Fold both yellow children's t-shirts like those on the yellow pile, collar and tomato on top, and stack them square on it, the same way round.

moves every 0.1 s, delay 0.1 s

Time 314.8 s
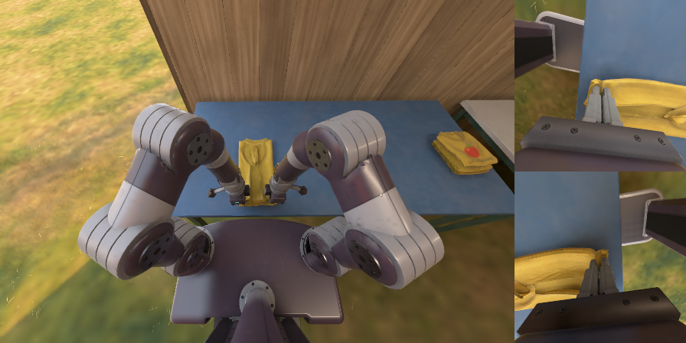C561 R517671315489599500503500400007e535551290 L485670313511599501496500600006e470549292 E500560

R500478511 L500478511
R500477512 L500478513
R499477515 L500478515
R499478518e501488505 L500478517e497494497
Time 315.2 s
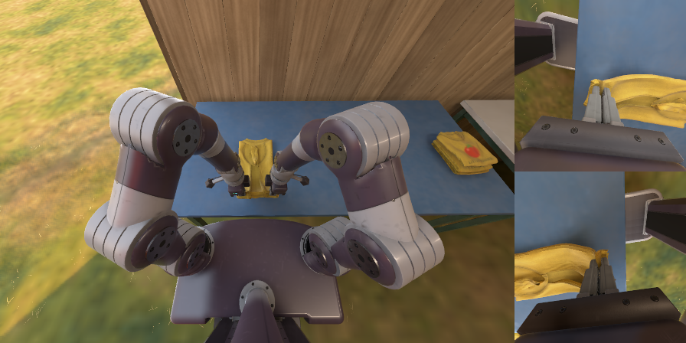C561 R517662320490599500503500400007e538545287 L485662318511599500496500600006e467543290 E500560

R499479521 L500478521
R499480523 L500479523
R499481526 L500481525
R499482528 L500482527
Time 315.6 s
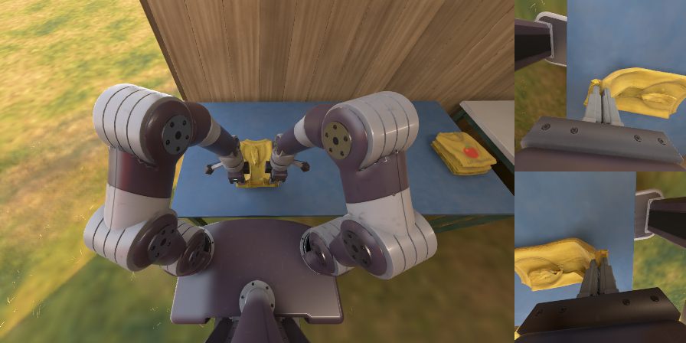C561 R517654331490599500503500400007e538543290 L485654329510599500496500600006e465541290 E500560

R499484530 L500484530
R499486531 L499486532
R499489533 L499489533
R499491534 L500491534
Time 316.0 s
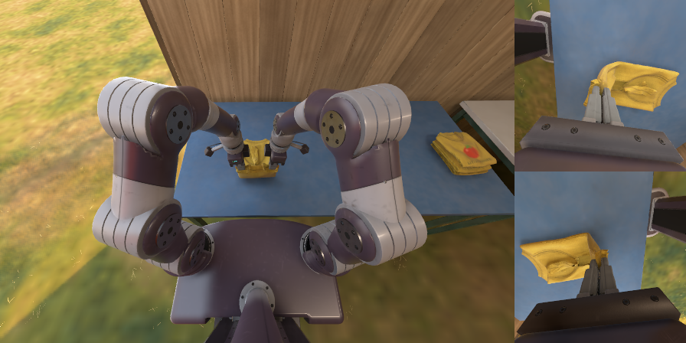C561 R517648344490599499503500400007e538544296 L485648342510599500496501600006e465542295 E500560

R499494535 L500493535
R499496535 L500496535
R499499534 L500499534
R499501532 L499501532502500500500
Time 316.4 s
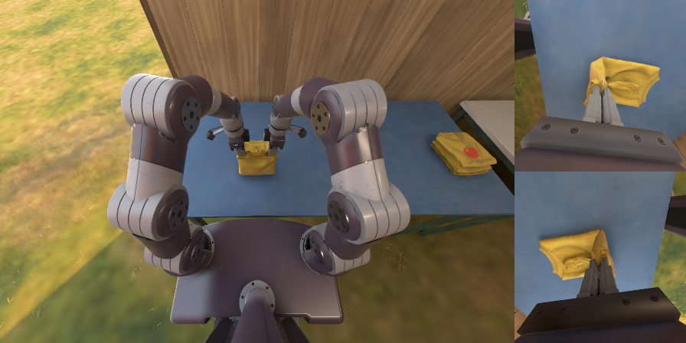C561 R516646360490599499503499400007e537549305 L484646358510599500496501600006e466547305 E500560

R499504531502500501500 L499504531
R499506530 L500505530502500500500
R499508529502500500500 L500508529502500500500
R499510528502500500500 L499510528
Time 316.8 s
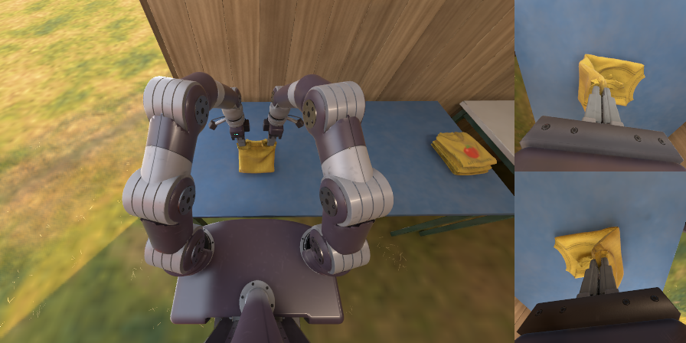C561 R516649373489599500503501400007e536557315 L484649371510599501497499600006e466554314 E500560

R499511526502500500500 L499512525502500500500
R499513524502500500500 L500512524
R499514522 L500514522502500500500
R499515520502501500500 L500515520502500500500
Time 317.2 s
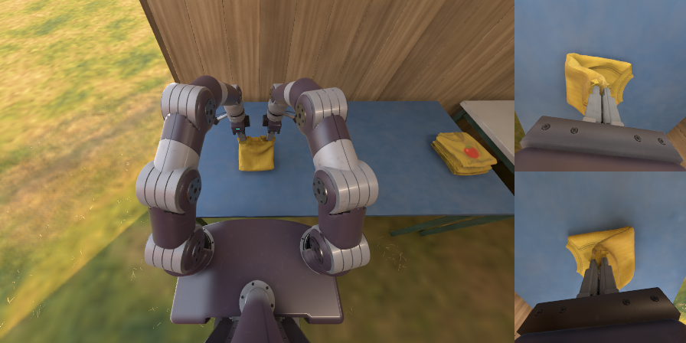C561 R515655384490599502503502400007e535566323 L484655382510599503497497600006e467563322 E500560

R499516518 L500516518502499499500
R499517516502500501500 L500517515502499499500
R500517513502500501500 L500517513502500500500
R500517511502500500500 L500517512
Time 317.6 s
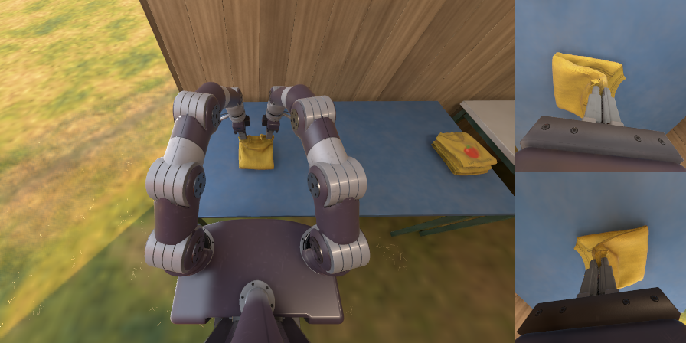C561 R515662392489599504503504400007e534575328 L484662390510599505496496600006e467571327 E500560

R500517510502500500500 L500517509502500500500
R499517508 L499517507
R499516505 L499516506
R500515504502500500500 L500515504501500500500
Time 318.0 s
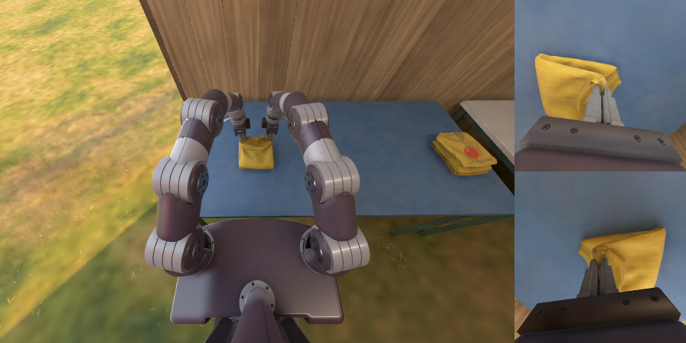C561 R515670396489599505503505400007e534582332 L483670394510599506496494600006e467578331 E500560

R500514503 L500514502
R500513501 L500513501
R500512500 L500512501
R500511500 L500510500
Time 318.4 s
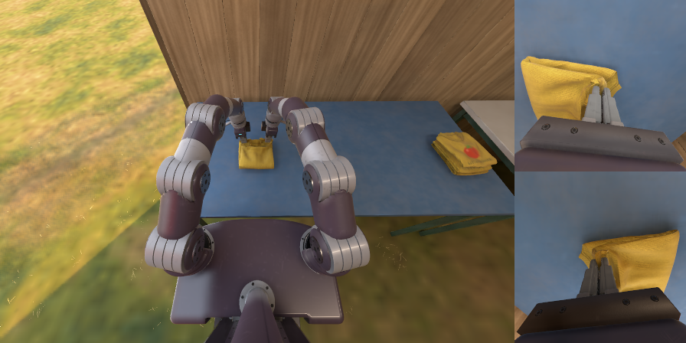C561 R515676397489599506503507400007e534587333 L483676395510599507496494600006e468583333 E500560

L500506499501500500500
R500501498
hold
hold
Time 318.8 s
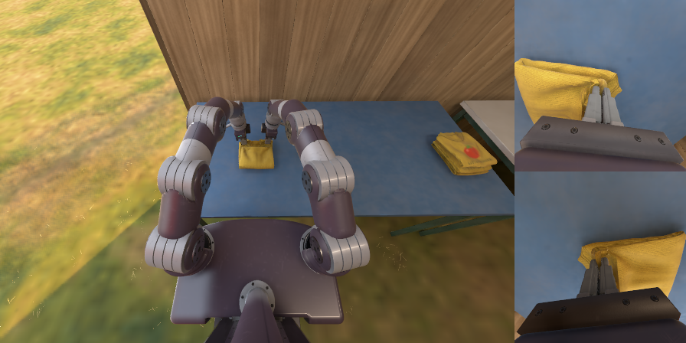C561 R515678397489599506503507400007e534588333 L483678395510599507496493600006e468584333 E500560

hold
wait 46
R501500499500501500500 L500501499500499500500
R501502499 L499503499
R500503499 L499503498
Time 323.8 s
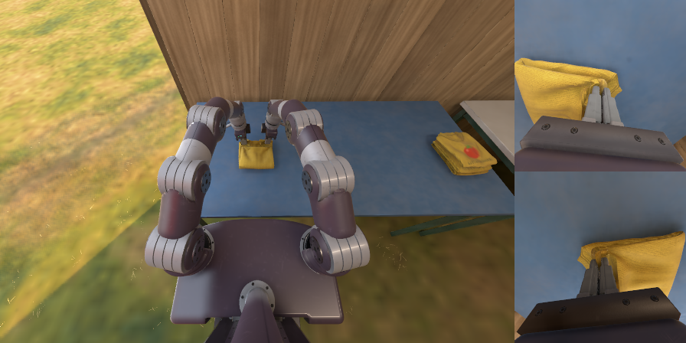C561 R515678397489599506502507400007e534588334 L483679395510599507496493600006e468584333 E500560

R500503498500500500505 L500503498500500500503
R500503498 L500502498
R500502499500500500503 L500502499500500500506
hold
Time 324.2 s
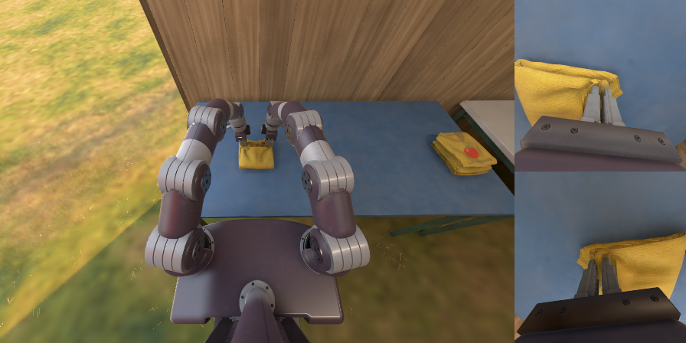C561 R515680397489599506502506400015e534589334 L483680395510599507496493600015e468585333 E500560

R500499499501500500505 L500499499500500500505
hold
R500498499500500500500
R500497499 L500498499
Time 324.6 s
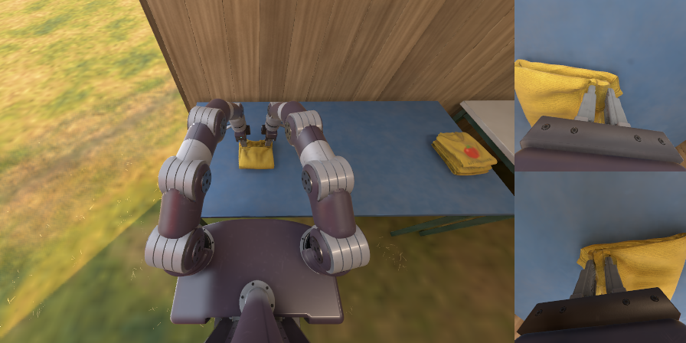C561 R515680397489599507502507400020e534589334 L483680395510599507495493600020e468585333 E500560

R501496499 L500496499
R500493499 L500493499
R500490499 L500489499
R500486499 L500486500
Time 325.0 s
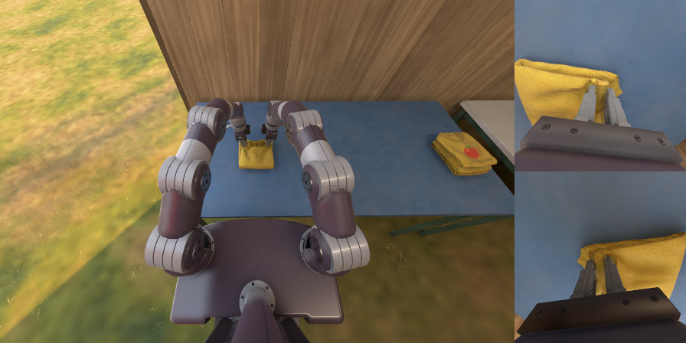C561 R515678397489599507502507400020e534587333 L483678395510599507495493600020e468583333 E500560

R500484499 L500484500
R500482499501500500500 L500482499501500500500
R500482499502500500500 L500481498502500500500
R500481498502500500500 L500481497502500500500
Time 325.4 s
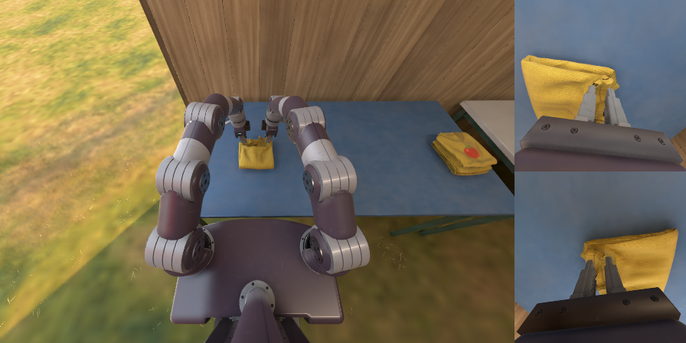C561 R515672397489599508502508400020e534582331 L483672395510599508495492600020e467578331 E500560

R500481497502500500500 L500481497502500500500
R500482496502500500500 L500482497502500500500
R500485495502500500500 L500486496502500500500
R500491497 L500491497
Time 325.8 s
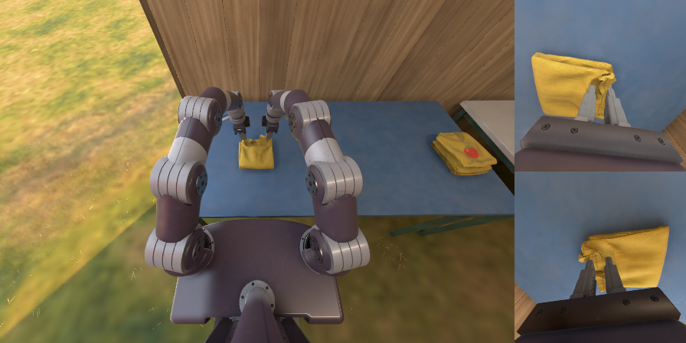C561 R515663396489599511502512401020e534575328 L483663394510599512495488599020e467572328 E500560

hold
hold
hold
hold
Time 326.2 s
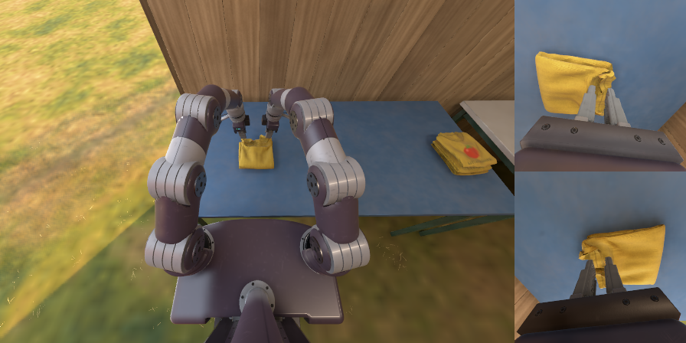C561 R515663396489599511502512401020e534575328 L483663394510599512495488599020e467572327 E500560

hold
hold
hold
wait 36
R500502496500500500503 L501502498500500500497
